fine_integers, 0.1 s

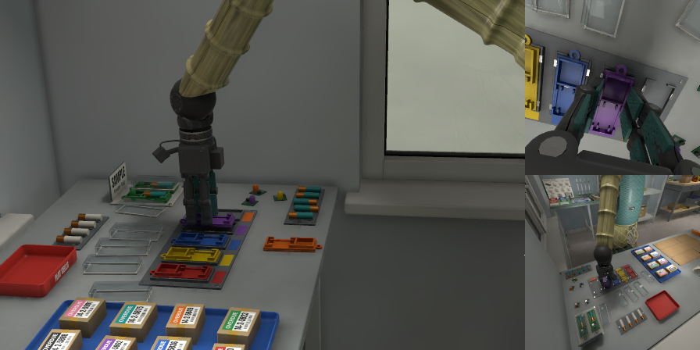R 824 -422 43, -1 0 -100, 17 -98 0, 35. Base. Camera 188 883 655, 34 -87 -35, -94 -35 -4
82417,-42159,4299,-31282,-2731,144,3526,0,0,0

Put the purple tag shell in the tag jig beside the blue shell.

82353,-42021,4224,-31294,-2741,111,2158,0,1,-2
